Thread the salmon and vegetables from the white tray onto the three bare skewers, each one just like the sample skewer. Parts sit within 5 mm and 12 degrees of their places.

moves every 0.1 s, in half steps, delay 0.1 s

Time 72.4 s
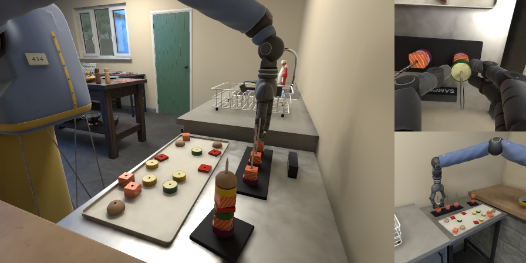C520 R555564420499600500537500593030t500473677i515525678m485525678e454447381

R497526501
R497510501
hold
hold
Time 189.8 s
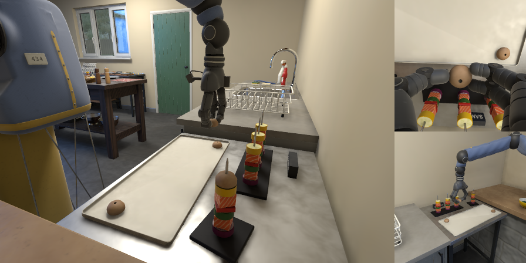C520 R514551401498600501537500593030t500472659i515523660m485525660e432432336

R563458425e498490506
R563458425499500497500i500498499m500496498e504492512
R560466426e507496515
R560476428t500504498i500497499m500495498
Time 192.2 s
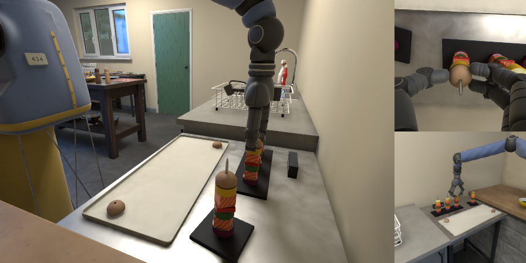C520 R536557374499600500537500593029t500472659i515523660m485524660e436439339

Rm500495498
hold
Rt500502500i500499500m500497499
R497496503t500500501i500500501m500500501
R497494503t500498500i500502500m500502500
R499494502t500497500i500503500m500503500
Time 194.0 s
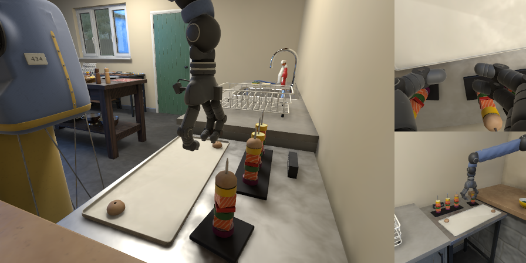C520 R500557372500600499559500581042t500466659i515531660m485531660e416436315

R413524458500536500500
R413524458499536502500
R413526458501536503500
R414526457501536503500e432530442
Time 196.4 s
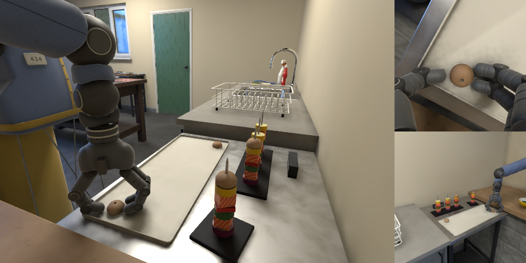C520 R452586346500600499598500520042t500466659i515531660m485531660e378458280

Rt500507500i500495500m500492500
Rm500490500
Rm500495500
Rt500498500i500495500m500501500
Ri500495500m500501500
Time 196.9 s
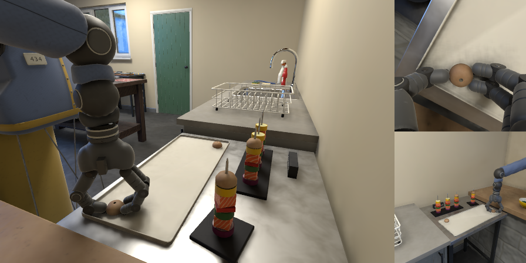C520 R452586346500600499598500520032t500472659i515527660m485525660e378458280

Rt500498500i500499500
Rt500502499m500498500
hold
R499494502t500503499i500499499m500497499
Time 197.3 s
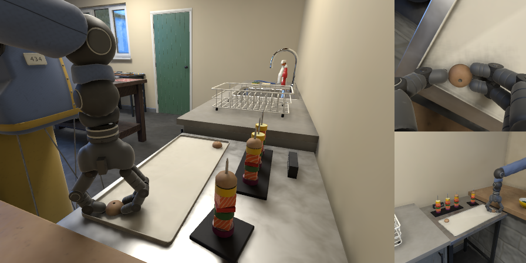C520 R452586346500600499598500520032t500470659i515525660m485526660e378458280

R499484502e497492501
R499470504i500499500e492484499
R499456504500496500500e489480500
R508442507500490500500i500499500m500497499
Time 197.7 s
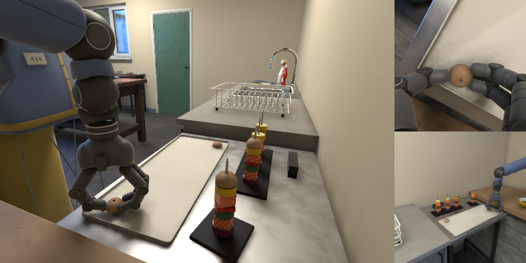C520 R452582346500600499598500520031t500471658i515524660m485525660e376455280

R526426518500480500500t500502499
R549426530500474500500t500503499i500498499
R571442540499474502500e559462538
R585456547499474502500m500497499e577464551
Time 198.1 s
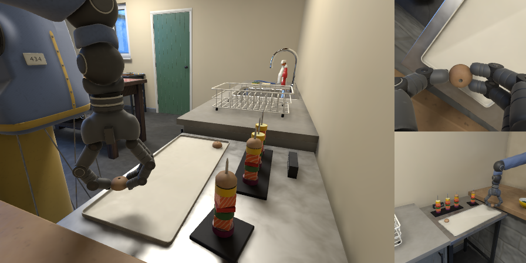C520 R457569349500600500595500532030t500472658i515524660m485524660e379449283

R588464550500476500500e577472553
R588466550500476500500t500503499m500496499e571478551
R588466550501474498500i500498500e573480558
R586468550501476498500e568480558
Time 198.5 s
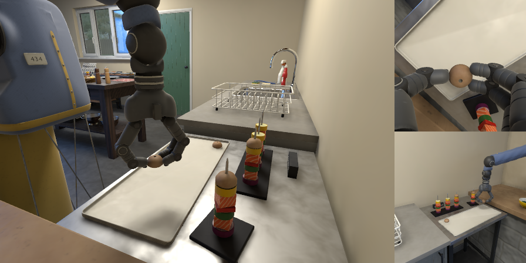C520 R479561361499600500586501552029t500472658i515524659m485524660e400440298

R588466550499476497500
R588466550499476497500t500504499
R588466550500474500500i500498499m500496499
R587468548500474500500e564484571
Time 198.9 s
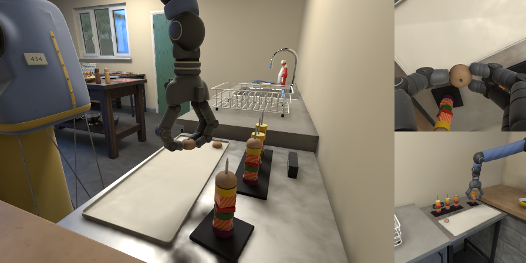C520 R498554371499600500575501567029t500472658i515523660m485524660e415436313

R588466550501476498500e562484577
R590464551499476497500e560488581
R588466550499476497500e560492583
R588466550501476498500e560492589
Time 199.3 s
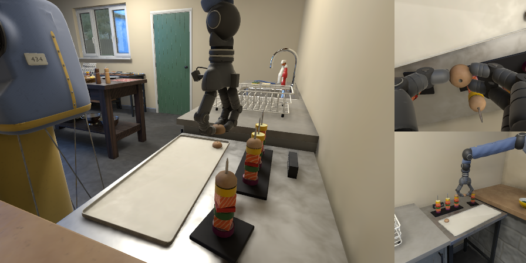C520 R518547382499600500561501580028t500472658i515523659m485524660e428432331

R586468550501476498500
R585474547499476497500
R581484546499476497500
R567496539499480497500
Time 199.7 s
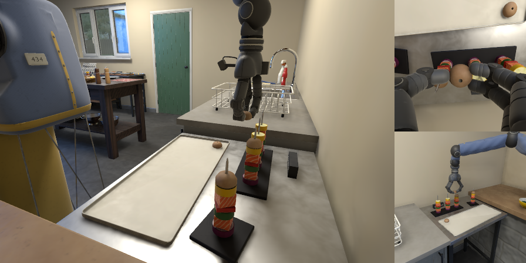C520 R537542392499600500545500589028t500472658i515523659m485524660e439431351

R546500527499488497500
R524500515499494497500
hold
R499498504
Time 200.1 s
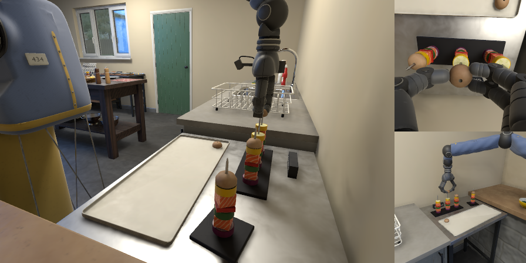C520 R546542397499600500537500593028t500472658i515523659m485524660e443433359

hold
hold
hold
R497506503
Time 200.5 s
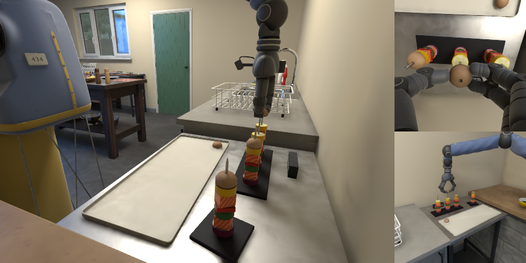C520 R546542397500600500537500593028t500472658i515523659m485524660e444433359

R497516503
R497528501
R497536501e513524505
R497542501
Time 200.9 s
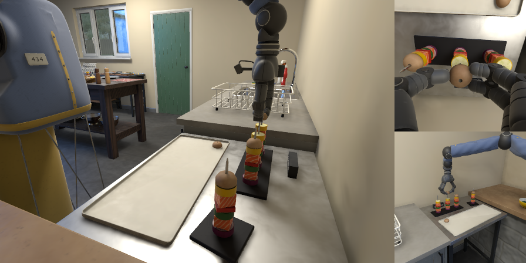C520 R546547398500600500537500593028t500472658i515523659m485524660e445436358

R497542503500500500500
R497534501
R499522502
R499508502
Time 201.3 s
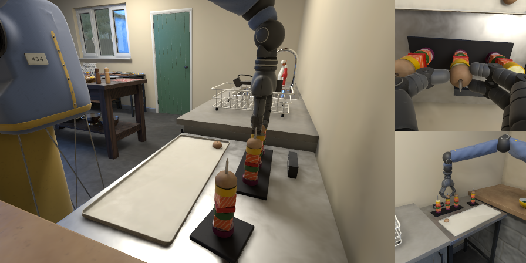C520 R546555397499600500537500593028t500472658i515523659m485524660e446440358

R497500503
hold
hold
Rt500503499m500497499
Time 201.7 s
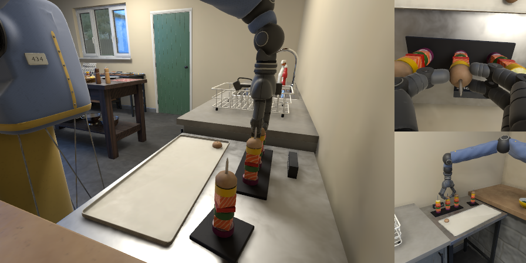C520 R546557397499600500537500593028t500473658i515523659m485524660e446441357

R499496502t500501500i500499500m500499500
Rt500499500i500501500m500501500
R497492503t500498500i500502500m500502500
R494480504t500496500i500504500m500503500
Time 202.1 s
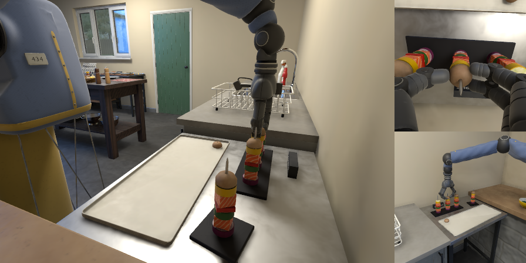C520 R546556397499600500537500593030t500471659i515524660m485525660e446441357

R489470507t500496500i500505500m500504500
R466474518i500506500m500505500
R444488533e485484478
R436510554
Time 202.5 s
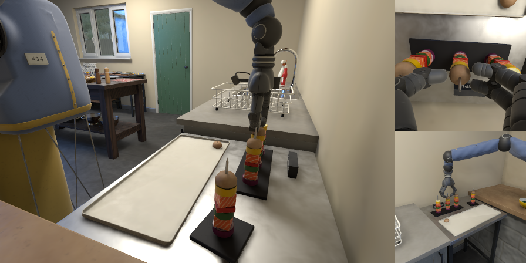C520 R543552399500600500537500593038t500468659i515528660m485529661e444438355

R442530575
R450544586
R460548590
R462548588e522530527
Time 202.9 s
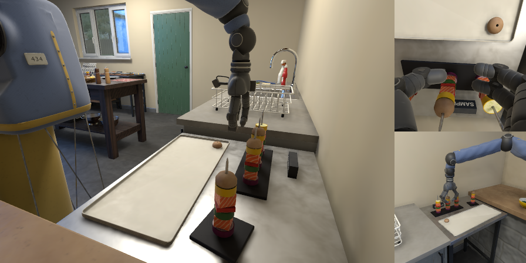C520 R529559415500600500537500593041t500467659i515531660m485531661e445440354

R460548588e523530531
R461546586e523534531
R467542575e522536529
R477538551e516530521
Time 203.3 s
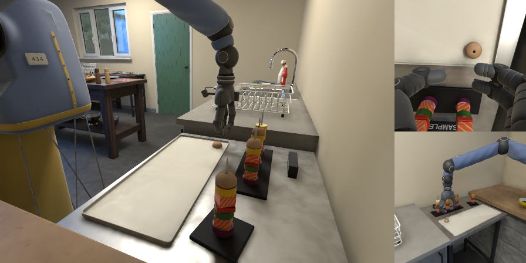C520 R522569431500600500537501593041t500467659i515531660m485531661e448444360

R489532526
R494516511
hold
hold
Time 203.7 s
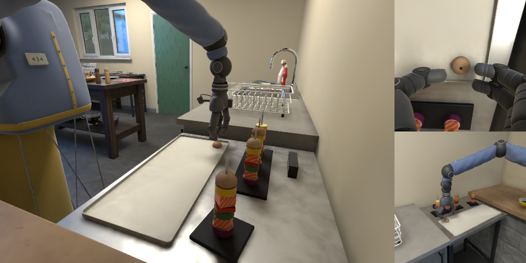C520 R519576438499600500537500593041t500467659i515531660m485531661e450449363

hold
R499512502501500498500
R497526501499500496500
R497536501499500496500
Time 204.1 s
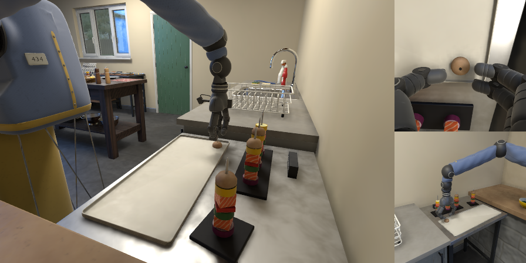C520 R519578438500600500537500593041t500467659i515531660m485531661e451451362

R497536503
R499532502
R499522502
R497510501
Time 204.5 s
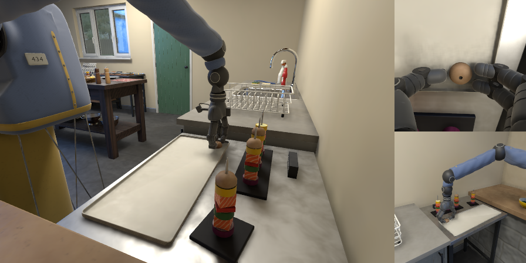C520 R519585438502600500537499593041t500467659i515531660m485531661e452455362

hold
hold
R499498502
Rt500506500i500496500m500496499
Rt500507500m500495500
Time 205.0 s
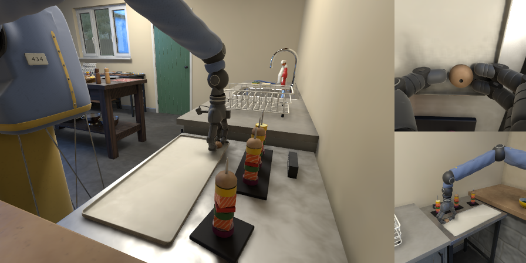C520 R519586438502600500537499593041t500467659i515531660m485531660e452456362

Ri500495500m500495500
Rt500498500i500496500m500500501
Ri500500501m500499500
Rt500500499i500500499m500498499
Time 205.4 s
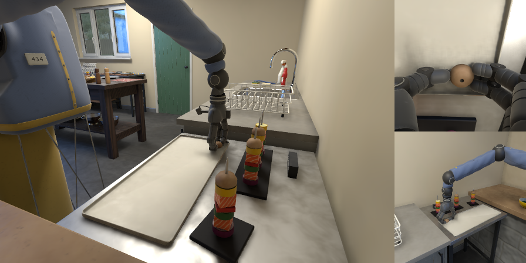C520 R519586438502600500537499593033t500471659i515526660m485528661e452456362

Rt500503498i500499499m500496498
Rt500504499i500497499
hold
R499488504e500490506
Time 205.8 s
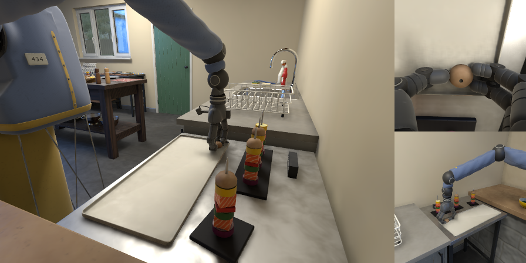C520 R519586438502600500537499593032t500472658i515526659m485526660e452456362

R499478504t500503499m500497499e497482503
R499462502e496482501
R500450500
R508428496
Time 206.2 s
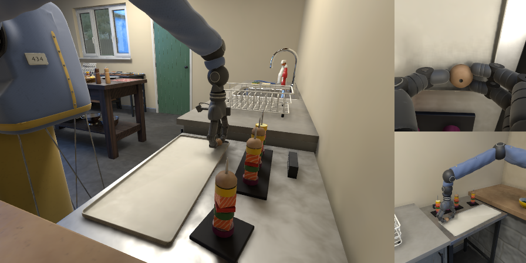C520 R519582438502600500537499593031t500472658i515525659m485526660e451452362

R520410492
R535406485499500502500e490450516
R548410479
R556414473499500502500
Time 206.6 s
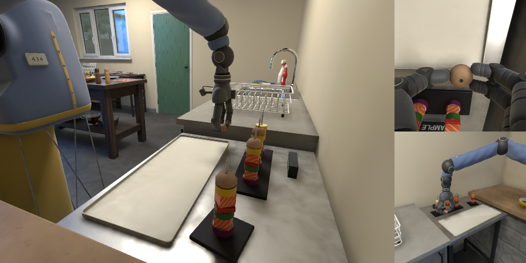C520 R525563435502600500537499593031t500472658i515525659m485526659e448440363

R561418473499500502500
R566424468
R572434466499500502500e510484555
R575456463e517498565
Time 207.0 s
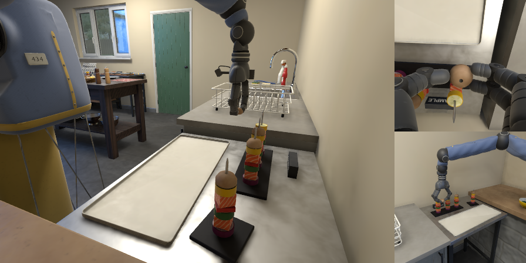C520 R537548430500600501537499593031t500472658i515525659m485526659e447435368

R576476465
R558494474498500499500
R538500482
R518500491
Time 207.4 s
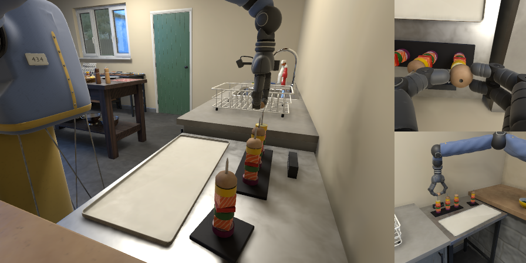C520 R552542422499600501537500593031t500472658i515525659m485526659e451436380

hold
R497498501
hold
hold
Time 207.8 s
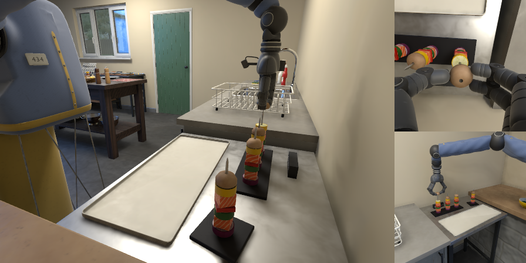C520 R555542421499600500537500593031t500472658i515525659m485526659e451437382

hold
hold
R497500503
hold
hold
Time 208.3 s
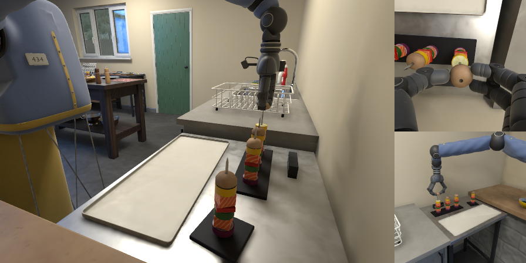C520 R555543421499600500537500593031t500472658i515525659m485526659e452437382

hold
R497506501t500503499i500497499m500497500
R498514499
R498528499
R499538502
